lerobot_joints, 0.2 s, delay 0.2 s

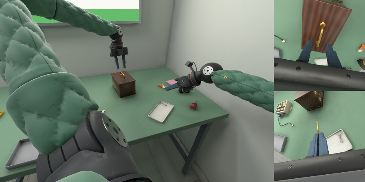R joints 90 -7 -88 90 -61 46 -11, 502 503 147, -43 66 -61, 90 24 -37, 2. L joints 30 130 -55 104 136 -74 63, 358 828 181, 0 -26 -96, 100 -1 0, 35. Torso joints 534. Camera 99 88 494, 38 74 -55, 89 -46 0
{"right_j1.pos": 90.0, "right_j2.pos": -6.7, "right_j3.pos": -88.2, "right_j4.pos": 89.7, "right_j5.pos": -61.1, "right_j6.pos": 46.2, "right_j7.pos": -10.6, "right_grip.pos": 2, "left_j1.pos": 30.0, "left_j2.pos": 130.4, "left_j3.pos": -54.8, "left_j4.pos": 103.5, "left_j5.pos": 136.2, "left_j6.pos": -73.9, "left_j7.pos": 63.3, "left_grip.pos": 32, "t1.pos": 534.4}

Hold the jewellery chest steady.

{"right_j1.pos": 90.0, "right_j2.pos": -6.7, "right_j3.pos": -88.2, "right_j4.pos": 89.6, "right_j5.pos": -61.1, "right_j6.pos": 46.3, "right_j7.pos": -10.5, "right_grip.pos": 0, "left_j1.pos": 29.4, "left_j2.pos": 129.8, "left_j3.pos": -56.0, "left_j4.pos": 105.1, "left_j5.pos": 135.6, "left_j6.pos": -71.1, "left_j7.pos": 63.8, "left_grip.pos": 18, "t1.pos": 534.3}
